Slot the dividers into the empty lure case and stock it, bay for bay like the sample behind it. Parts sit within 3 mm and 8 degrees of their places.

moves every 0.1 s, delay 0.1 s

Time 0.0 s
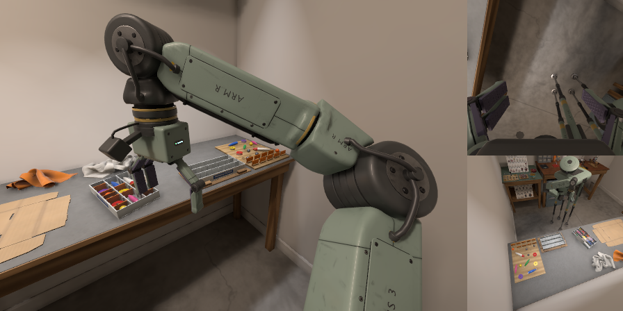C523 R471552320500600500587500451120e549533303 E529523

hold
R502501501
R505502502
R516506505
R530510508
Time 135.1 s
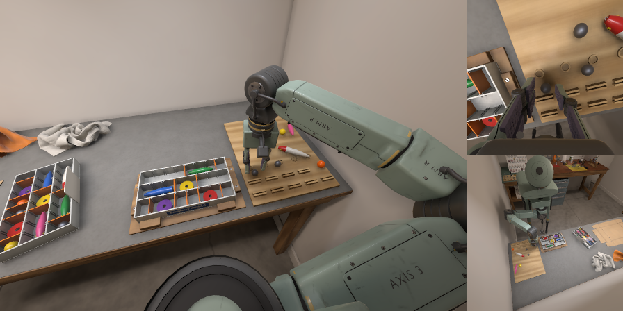C546 R517603339500600501600500499036e580556274 E486546

R499505500
hold
hold
R501500500500500500480
hold
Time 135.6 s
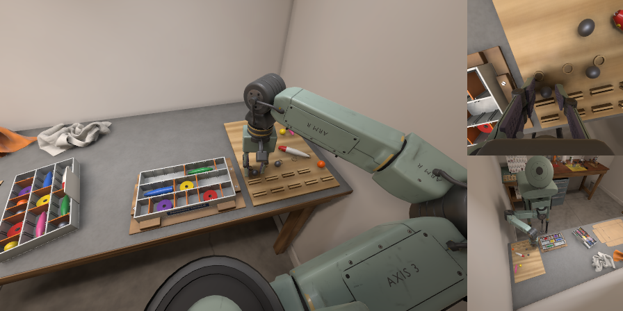C546 R517606339500600500600500498036e580557275 E486546

hold
hold
hold
hold
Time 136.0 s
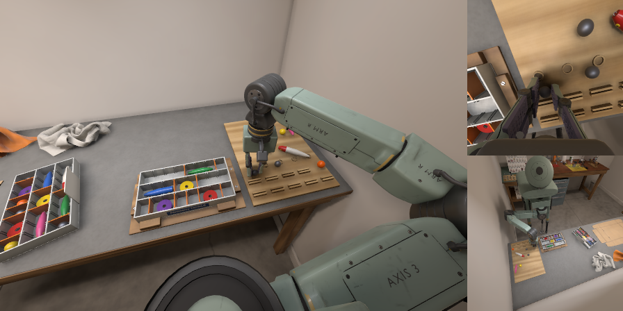C546 R517606339500600500600500498021e580557275 E486546

hold
hold
R500493500
R499486501
R496477501
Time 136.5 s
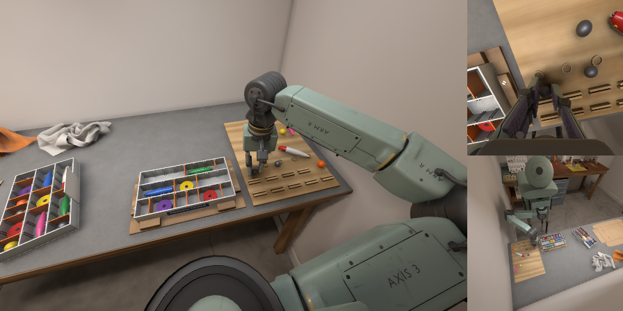C546 R517604339500600500600500498021e580557275 E486546

R490472502
R476480504
R462491507
R453498510
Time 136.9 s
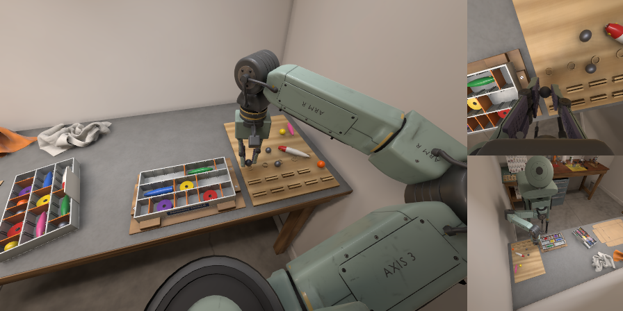C546 R510595340500600500600500498021e577551279 E486546

R451501510e475486536
R462507507
R475512504
R488513502
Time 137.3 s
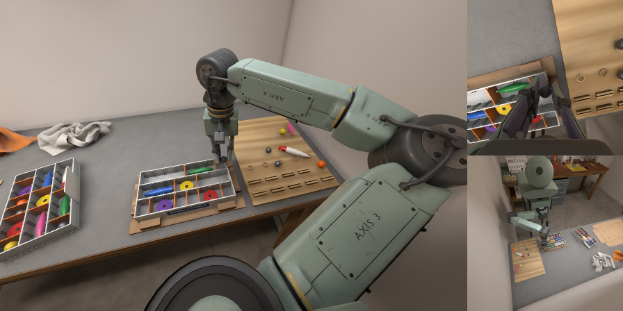C546 R492597344500600500600499498021e567546294 E486546

R496510501
R500505501
R501501500
hold
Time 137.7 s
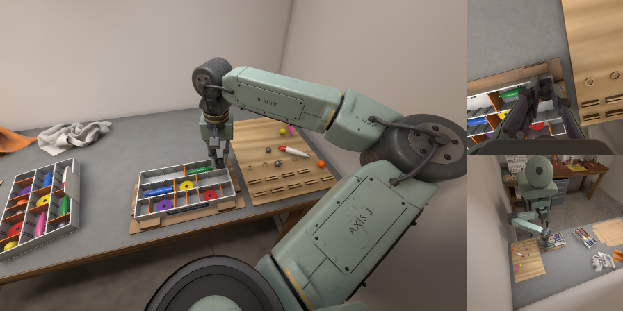C546 R490600344500600500600500498021e566547296 E486546

hold
R500500500500500500510
hold
hold
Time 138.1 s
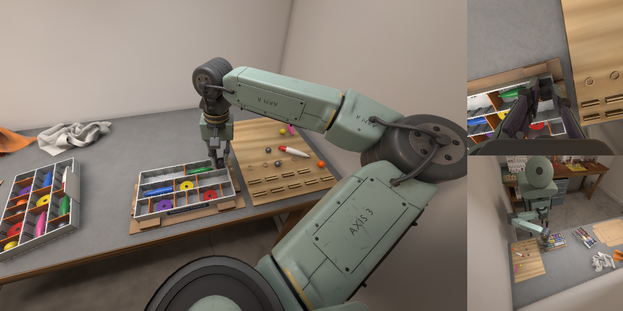C546 R490600344500600500600500498024e566547296 E486546

hold
hold
hold
R501494500500501499508
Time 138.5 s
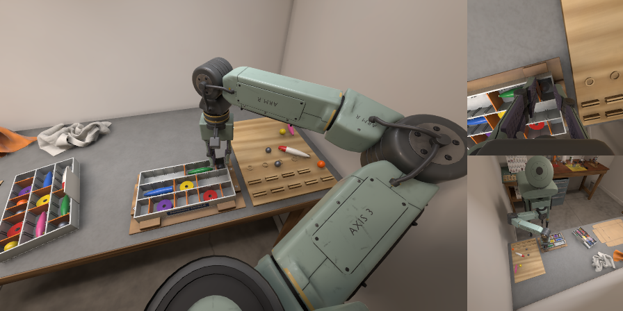C546 R490600344500600500600500498031e566547296 E486546

R504488500500504499500
R512487500500511500500
R521491500500520500500
R528495500500528500500
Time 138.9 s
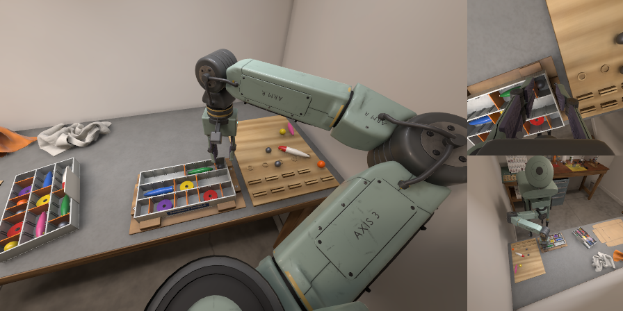C546 R494596344500600500599500487039e567545294 E486546

R533498500500533500500
R536500500500535500500e515506477
R536500500500535500500e514508479
R535500501500535500500
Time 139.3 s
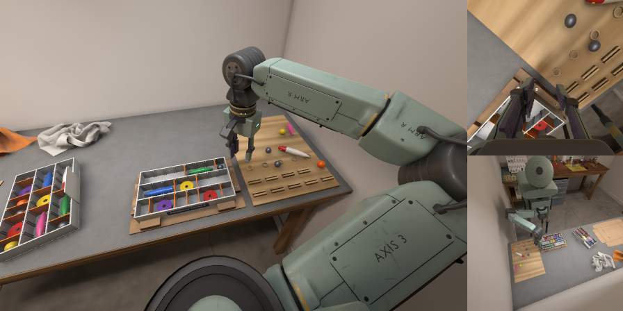C546 R508595344500600500581500441039e572544283 E486546

R535500500500535499500
R535500500500536499500
R536500500500536500500e507502479
R536500500500536500500e509509482
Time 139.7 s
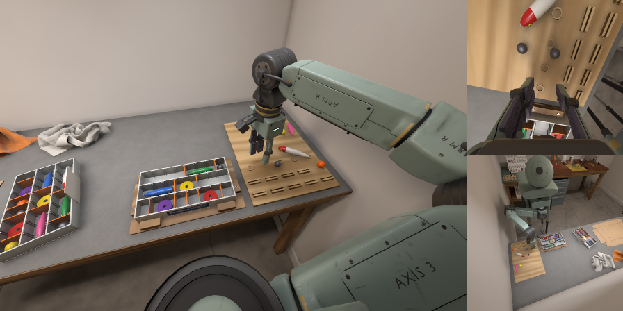C546 R524595344500600500539500408039e576543273 E486546

R535500500500535500500e506504482
R535500500500534499500
R536500500500535499500
R536500500500536500500
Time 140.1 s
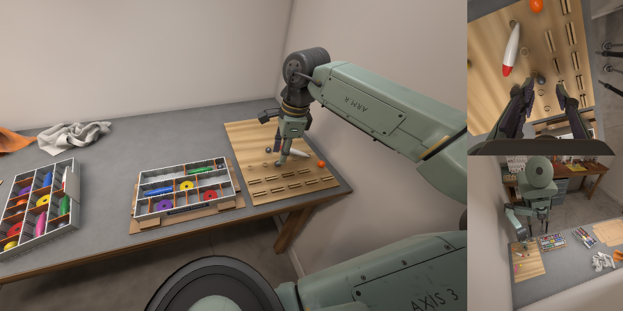C546 R539595344500600500486500401039e579544265 E486546

R535500500500535500500e503501487
R536500500500535500500e506510490
R535501500500535500500
R535501500500536499500
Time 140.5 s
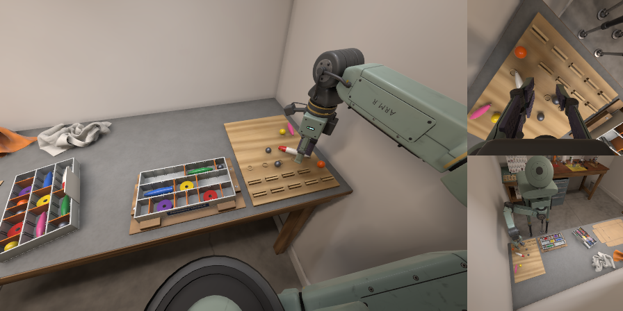C546 R555595344499600500437499422039e580545259 E486546

R534501500500534499500
R533506500500532499500
R528511500500527500500
R518510500500518500500
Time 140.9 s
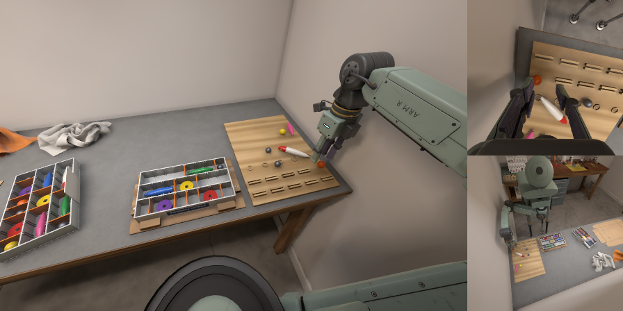C546 R570597344500600500407499462039e580544255 E486546

R509506500500510499500
R503502500
hold
R500500500500500500500
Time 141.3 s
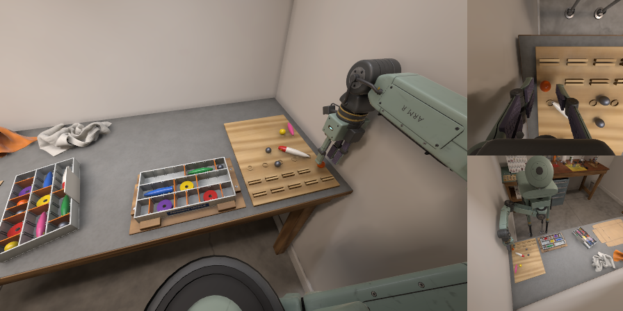C546 R573600344500600500403500475039e580544255 E486546

hold
R500502500
R500509500
R500515500
R500515499
R500510499
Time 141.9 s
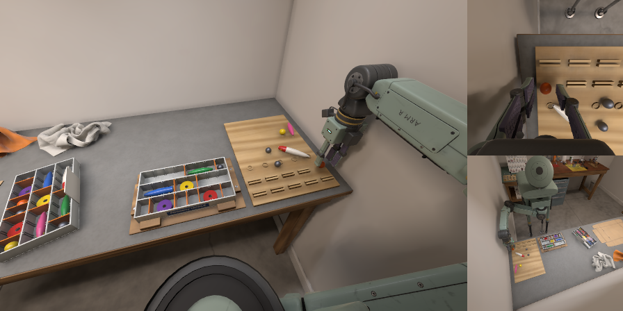C546 R573603344500600499403500475039e581546255 E486546

R500505500
hold
hold
R500500500500500500480
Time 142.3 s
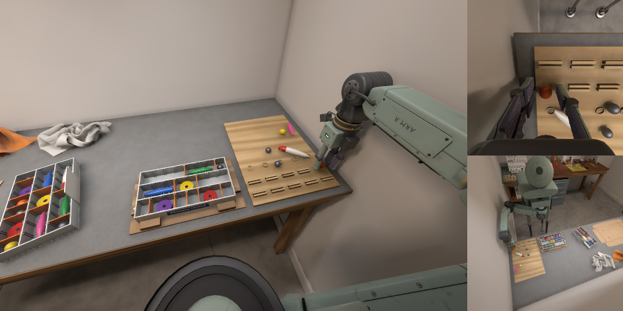C546 R573606344500600500403500475039e581547254 E486546

hold
hold
hold
hold
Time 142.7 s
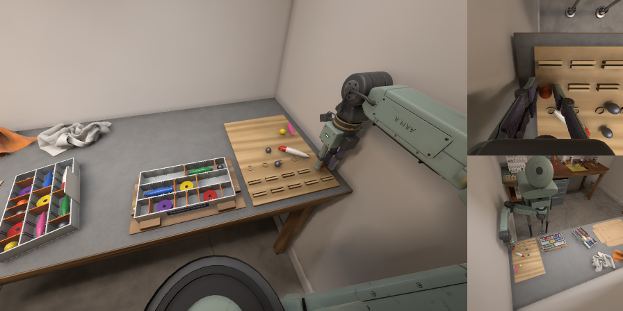C546 R573606344500600500403500475025e581547254 E486546

hold
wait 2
R500492500
R499484499
R495476498e498494499
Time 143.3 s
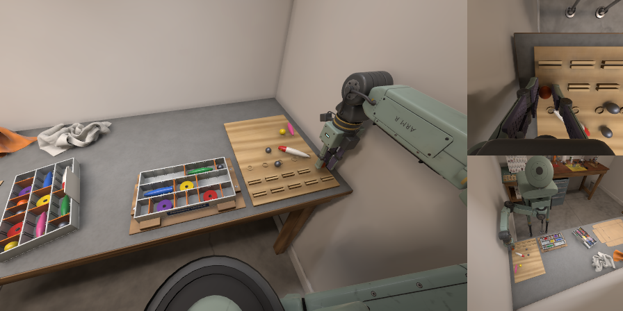C546 R573604344500600500403500475024e581545254 E486546

R487473496e500500499
R472482491e501502496
R457492486e499496494
R447498483
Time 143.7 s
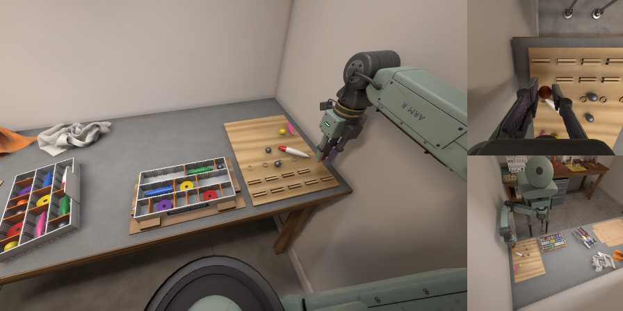C546 R567595342500600500403500475024e581545253 E486546

R441500482e500500499
R440501481e503508505
R441501481
R440500481
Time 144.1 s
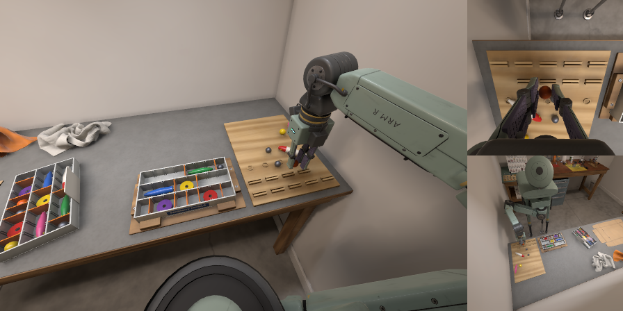C546 R543595334501600500403501475024e580545253 E486546

R441500482e498501521
R440501481e498504527
R440501481e495503534
R440500481e491500539
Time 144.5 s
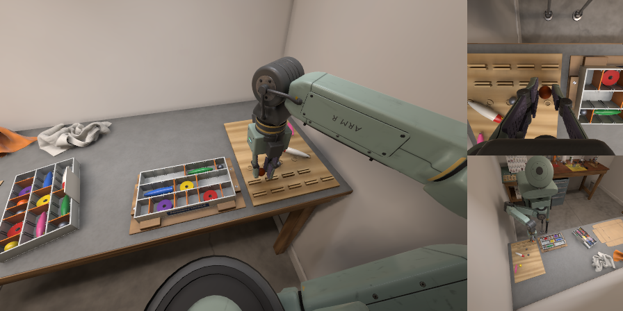C546 R517595326501600500403501475024e579543261 E486546

R439500481e487501546
R439500481e481499551
R439500481e475501557
R441500482e470500557
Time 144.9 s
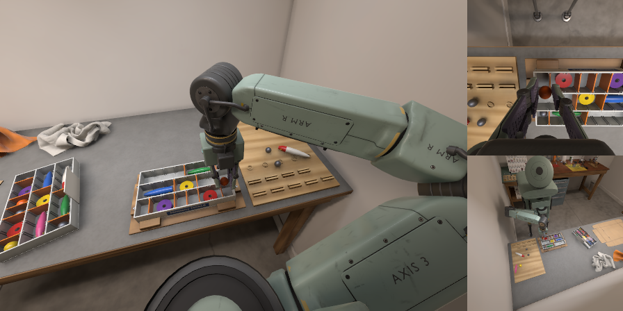C546 R492594318501600500403501475024e573542280 E486546

R445502483e464501555
R457507486e469500541
R471513490e478507530
R486513495e490514519
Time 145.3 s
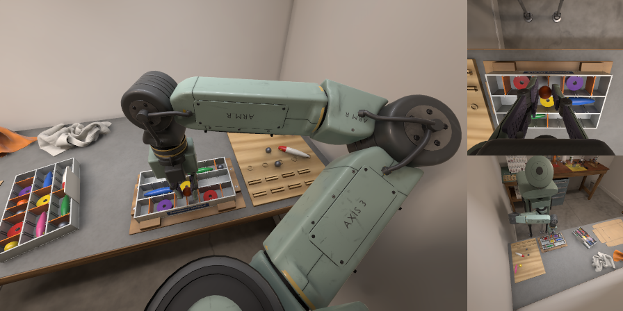C546 R470596311501600500403501475024e559542302 E486546

R495512499e497516512
Re499510506
hold
R500500500
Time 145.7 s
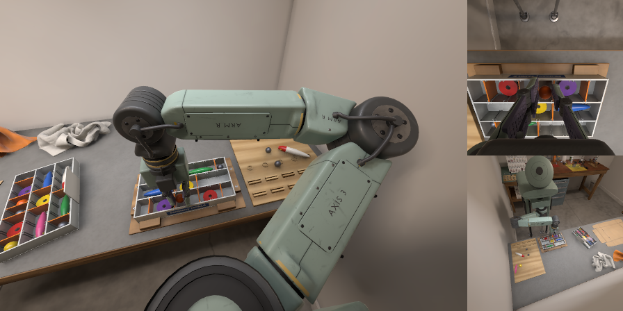C546 R466600309500600500403500476024e556547308 E486546

hold
R500500500500500500510
hold
hold
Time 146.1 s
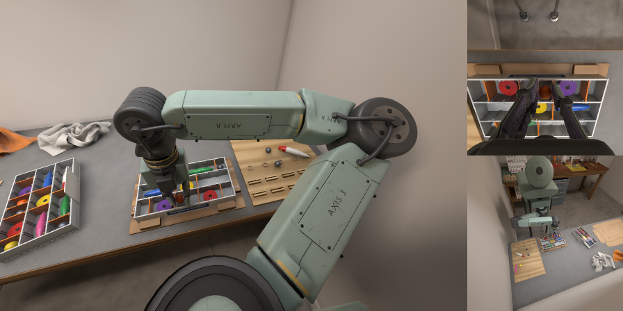C546 R466600309500600500403500475027e556547308 E486546

hold
hold
hold
R501495501
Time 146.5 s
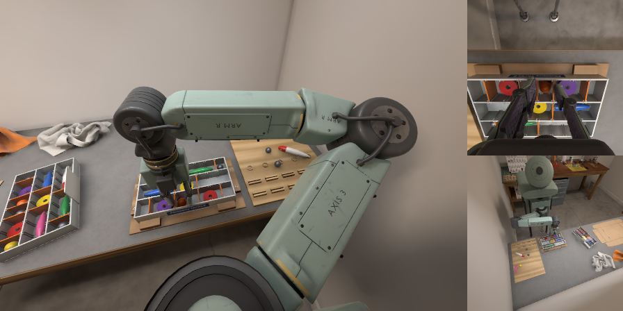C546 R466600309500600500403500475034e556547308 E486546

R504491502500500499536
R513494504502500495500
R520499507503500491500
R518501507502500490500
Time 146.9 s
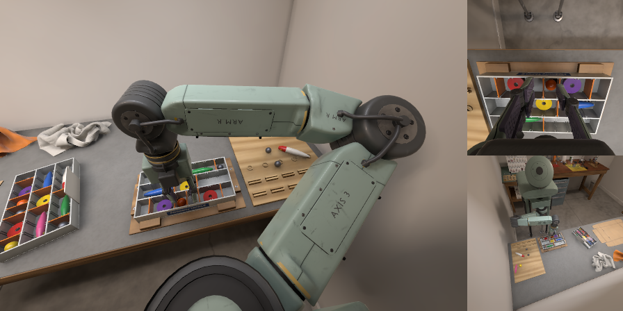C546 R470598311505600502403505475043e557545306 E486546

R512502505502500491500
R506502502
hold
R500500500
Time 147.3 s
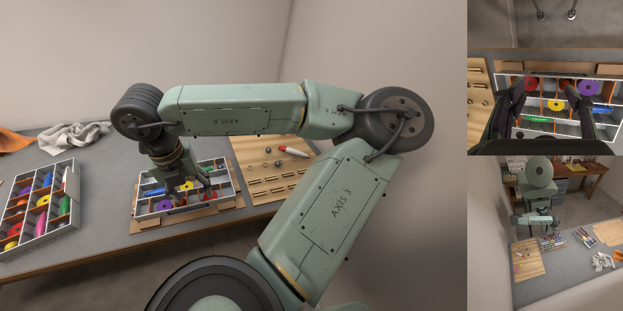C546 R474599312515599504404515476070e556542305 E486546

hold
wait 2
R500503500500500499500
R500506500
R500506500
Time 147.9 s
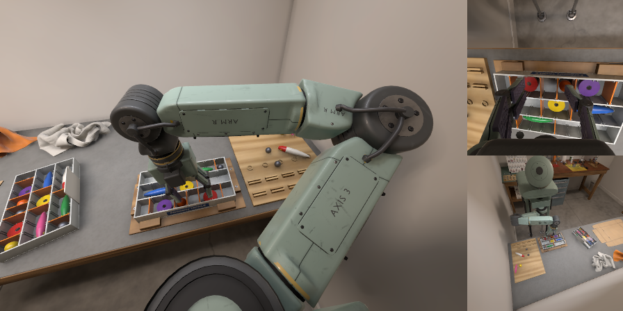C546 R474600312515599504404516476070e555542306 E486546

R500504500
hold
R500502500
R500502501
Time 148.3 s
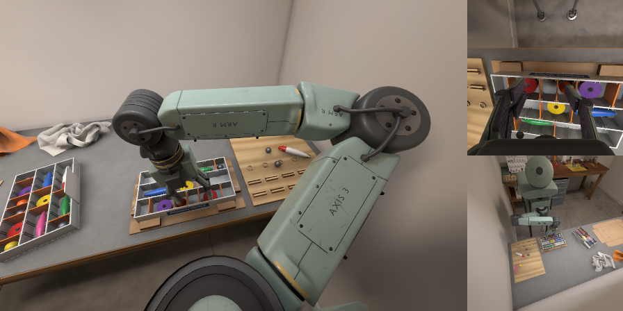C546 R474601312515599504404516476070e555542306 E486546

R500501502
R500501503
R499501503
hold
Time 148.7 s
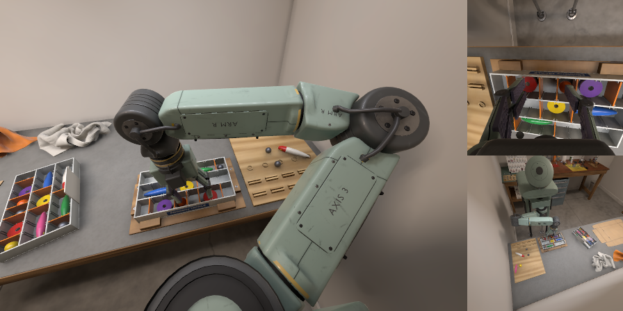C546 R474601313515599504404515476070e555542306 E486546

R500500500
R501499500
R501498500
R500498500
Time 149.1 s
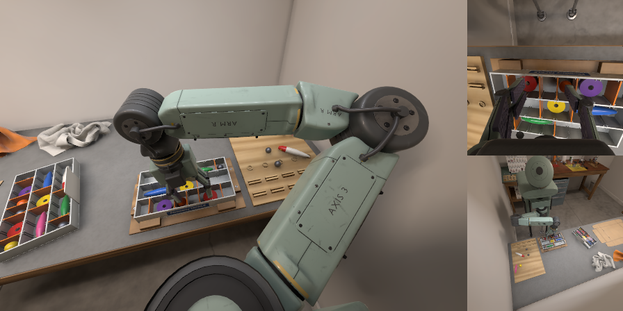C546 R474601314515599504404516476070e555542306 E486546

hold
hold
hold
R498495498499500503500
R495490495498500507500
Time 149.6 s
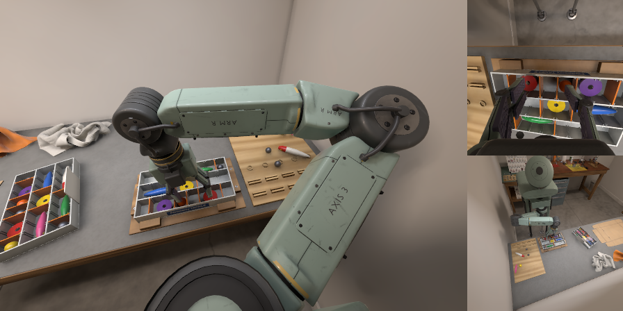C546 R474601313515599504404516476070e555542306 E486546

R488491489498500510500
R483496483497500510500
R485499485498500507500
R491499490
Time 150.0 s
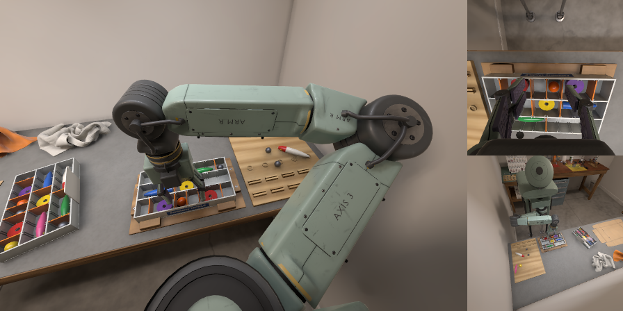C546 R469597309503600501403503475070e557545305 E486546

R496500495
hold
hold
hold
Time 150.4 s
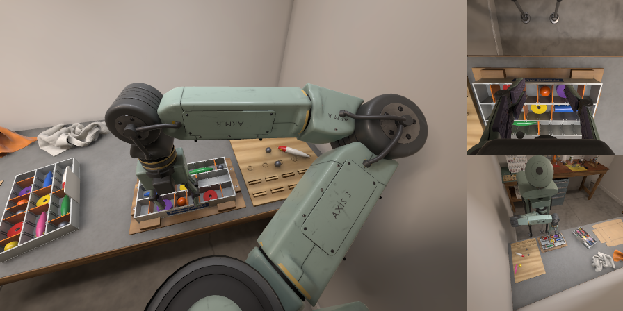C546 R467597306500600500403500475070e556545306 E486546

R501496501500500500460
R504493502500499500460
R514495507500497500460
R526498513500495500460
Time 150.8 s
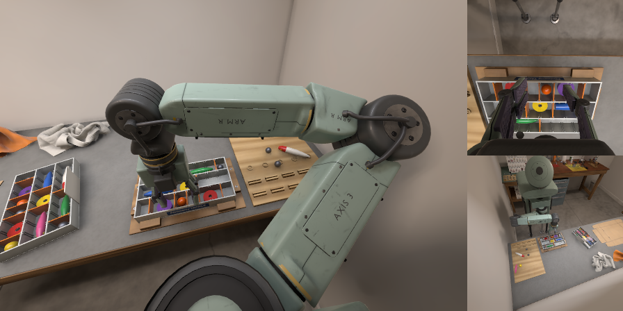C546 R468596307500600500403500474060e557545306 E486546

R540499519500493500500e531523474
R549500523500491500500e535517461
R552500525500491500500e532506453
R553500526500491499500e526496450
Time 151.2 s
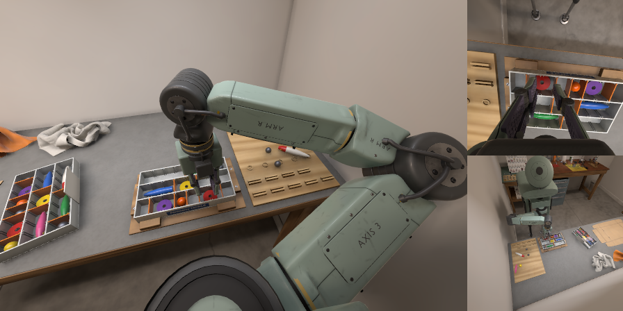C546 R486595316499600500407499463025e569553294 E486546

R553500526500490499500e520497455
R553500525500490499500e514494459
R555500527501490499500e511500467
R554500526501490499500e508500473
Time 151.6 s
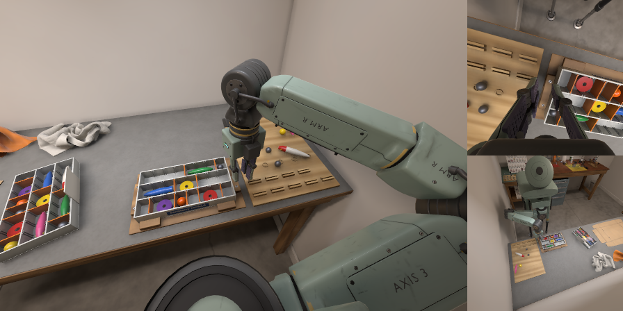C546 R509595327500600499413499450024e579552275 E486546

R552500526500491500500e505498479
R554499527501491499500e504502486
R553500526501490499500e501496489
R553501526501490499500e500494492
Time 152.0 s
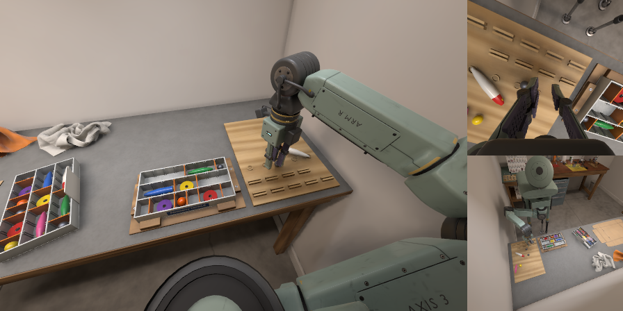C546 R532595338499600500421499438024e582553265 E486546

R553500526501490499500e500500499
R553501526501490499500
R548506524500491499500
R541511521500493499500
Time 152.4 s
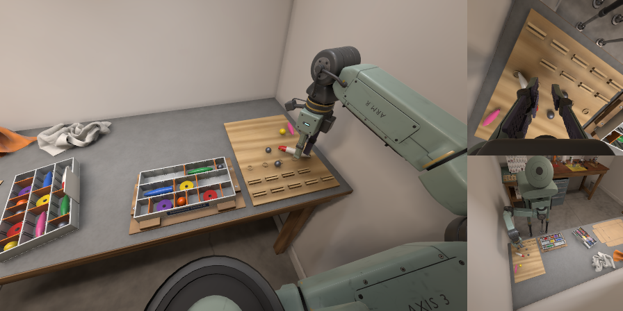C546 R556596349499600500431499427024e582553264 E486546

R527510515501495499500
R513506508
R505503504501499499500
hold
